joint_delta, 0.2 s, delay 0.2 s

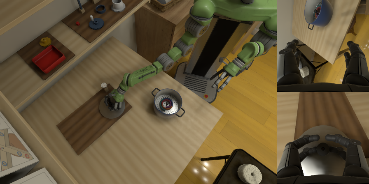R joints 35 24 44 44 21 -74 110, 676 -607 37, 62 -42 -66, -56 -83 0, 12, tips 18 -15 131, 18 13 130, -18 23 131, -18 -22 131. L joints -31 -37 89 108 120 152 137, 393 -4 198, 58 -41 -70, -75 7 -66, 126, tips 18 74 147, 18 -74 147, -18 -74 147, -18 74 147. Torso joints 444. Base. Camera 947 -267 1079, -38 -16 -91, -31 95 -4

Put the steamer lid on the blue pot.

R499501512501505484506488t500501496i500488493m500482493r500518493 L500499501502500500500500
